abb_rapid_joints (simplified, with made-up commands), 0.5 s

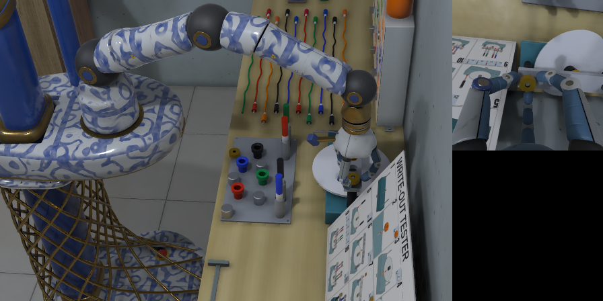R joints 18 57 3 56 -3 67 -79, 646 -181 139, 0 0 -100, 46 89 0, 36, tips 0 -26 147, 23 12 147, -22 14 147. Torso joints 573. Base. Camera 544 -1331 1302, -11 72 -68, 99 8 -7
MoveAbsJ [18.3,56.6,2.6,56.3,-2.6,67.0,-78.5], v10, fine, tool0;
g_MoveTo 35.8;
Set_thumb [0.0,-26.0,146.8];
Set_index [22.7,12.4,147.0];
Set_middle [-22.0,13.7,146.6];
Set_torso [573.3];
Set_base [0.0,0.0,0.0];

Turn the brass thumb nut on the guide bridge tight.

MoveAbsJ [23.1,57.3,13.1,56.3,-12.0,67.4,-125.5], v100, fine, tool0;
g_MoveTo 26.6;
Set_thumb [0.0,-20.0,146.8];
Set_index [17.5,9.9,147.0];
Set_middle [-18.2,10.6,146.6];
